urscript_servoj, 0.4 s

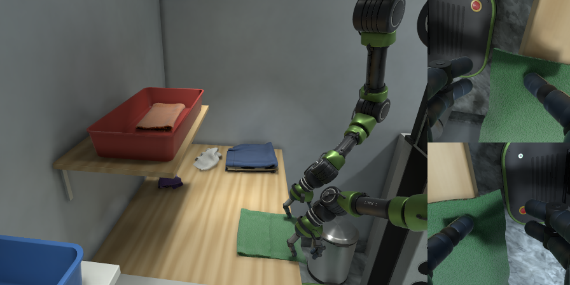R joints -46 -27 90 -44 -44 -104, 256 -113 20, -1 0 -100, -100 4 1, 49, tips 0 -34 145, 12 33 147, -12 33 147. L joints -53 -23 88 -45 -52 -96, 258 86 20, 0 1 -100, 99 11 0, 49, tips 0 33 146, 12 -33 146, -12 -33 146. Torso joints 802. Base. Camera 470 873 806, 12 -90 -43, -99 -14 0
servoj([-0.8096, -0.4639, 1.5659, -0.7674, -0.7652, -1.8142]) # right
rq_move(155) # right
set_thumb([0.000, -0.034, 0.145]) # right
set_index([0.012, 0.033, 0.147]) # right
set_middle([-0.012, 0.033, 0.147]) # right
servoj([-0.9314, -0.4024, 1.5279, -0.7917, -0.9039, -1.6704]) # left
rq_move(156) # left
set_thumb([0.000, 0.033, 0.146]) # left
set_index([0.012, -0.033, 0.146]) # left
set_middle([-0.012, -0.033, 0.146]) # left
set_torso([0.802])
set_base([0.000, 0.000, 0.0000])

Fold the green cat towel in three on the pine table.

servoj([-1.1657, -0.4769, 1.4436, -1.1964, -0.9715, -1.1942]) # right
rq_move(154) # right
set_thumb([0.000, -0.034, 0.146]) # right
servoj([-1.2278, -0.4077, 1.4062, -1.1360, -1.0706, -1.1687]) # left
rq_move(153) # left
set_thumb([0.000, 0.034, 0.145]) # left
set_base([0.000, 0.000, -0.0001])
